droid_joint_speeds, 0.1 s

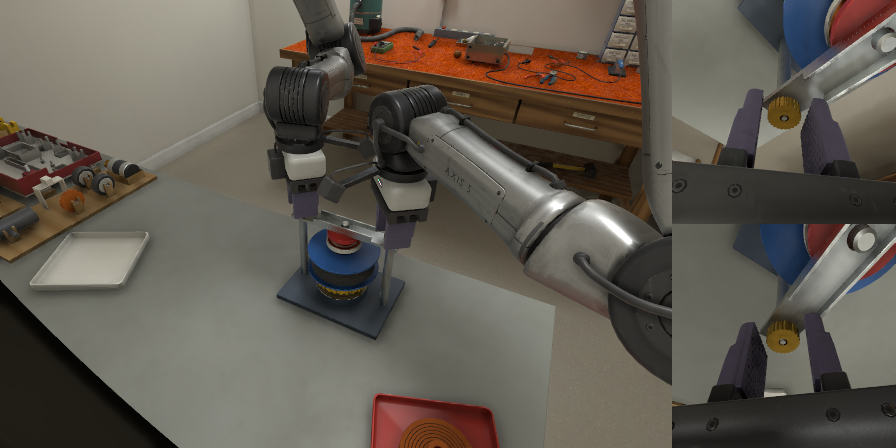R joints -36 1 -38 131 -21 -100 62, 120 -53 171, 0 0 -100, 55 83 0, 33. L joints 29 31 -112 136 17 -97 -108, 85 98 170, 0 0 -100, -63 -77 0, 33. Torso joints 755. Base. Camera 494 321 531, -62 -50 -61, -64 77 2

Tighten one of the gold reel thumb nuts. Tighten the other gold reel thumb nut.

[0.49, 0.49, -0.49, -0.01, 0.41, -0.23, -1.22, 0.65, -0.58, 0.15, 0.59, -0.01, -0.22, -0.11, 1.44, 0.65, 0.002, 0.000, 0.000, 0.00]
